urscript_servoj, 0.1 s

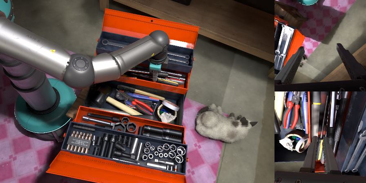R joints 68 44 -77 65 75 -73 54, 526 -291 159, 15 2 -99, 54 84 10, 13. L joints 110 37 -86 96 108 -104 62, 398 118 442, 0 0 -100, 0 100 0, 80. Torso joints 265. Camera 228 -680 897, 24 41 -88, 93 -35 9
servoj([1.1934, 0.7728, -1.3384, 1.1422, 1.3110, -1.2808, 0.9397]) # right
rq_move(213) # right
servoj([1.9227, 0.6507, -1.4954, 1.6799, 1.8893, -1.8217, 1.0809]) # left
rq_move(0) # left
set_torso([0.265])

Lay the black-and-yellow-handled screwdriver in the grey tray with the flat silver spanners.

servoj([1.1676, 0.7557, -1.3389, 1.1077, 1.3026, -1.2487, 0.9239]) # right
